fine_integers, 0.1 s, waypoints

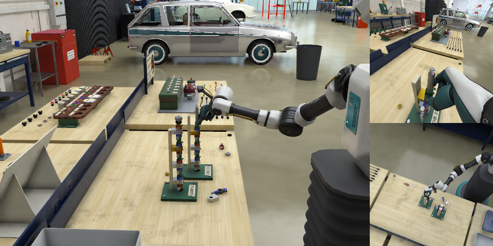R 539 -642 1002, 50 2 -87, 5 -100 0, 9, tips 15 30 125, 16 64 126, 7 44 68, -10 41 61, -21 40 55. Base. Camera 475 1059 1587, 7 -94 -32, -100 -7 -1
53946,-64218,100158,-30239,-767,-8118,886,1530,3003,12460,1551,6425,12564,675,4354,6807,-962,4072,6069,-2122,4016,5472,0,0,0

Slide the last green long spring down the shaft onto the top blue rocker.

53965,-64178,100130,-30198,-862,-8112,3198,1540,1422,12457,1552,7934,12557,675,4354,7007,-961,4071,6325,-2125,3868,5730,-27,43,-3
